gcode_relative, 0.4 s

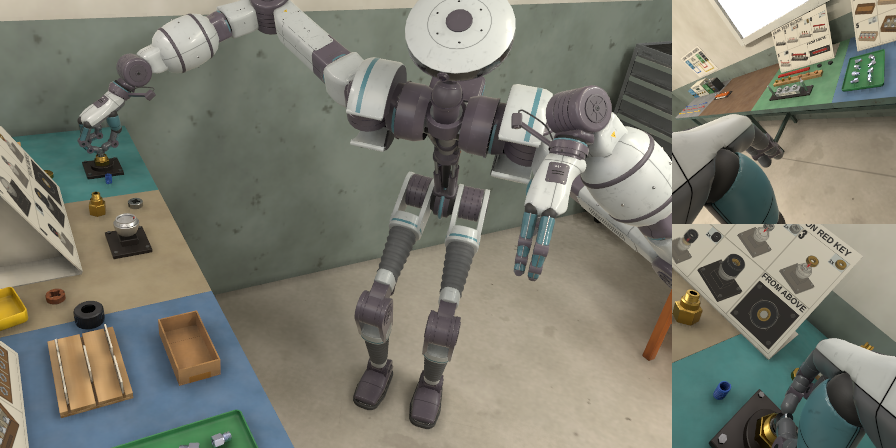R 300 -929 858, 4 -6 -100, 87 -48 7, 0, tips 24 43 133, 27 69 135, 9 55 79. L 619 256 1080, 0 0 -100, -100 0 0, 119, tips 21 14 152, 30 -130 154, 6 -130 154. Base. Camera 1646 207 1675, -82 -25 -52, -34 94 8

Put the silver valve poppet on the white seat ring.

T1 G91 G1 X-0.4 Y0.0 Z-7.0 A-0.1 B-0.5 C0.0 S0.0
